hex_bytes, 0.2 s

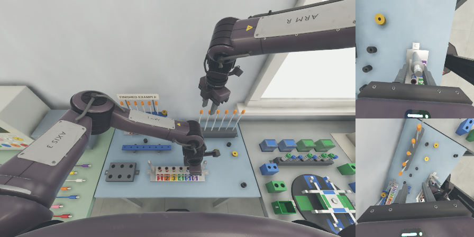R 124 425 383, -1 100 0, 50 0 -86, 38. L 84 673 224, 14 99 0, 0 0 -100, 38. Base. Head 0 52. Camera 1587, 0 79 61, 100 0 0

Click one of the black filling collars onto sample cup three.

800800800800800800A7C7F17D86C87FE8027C9A8B800800800800800
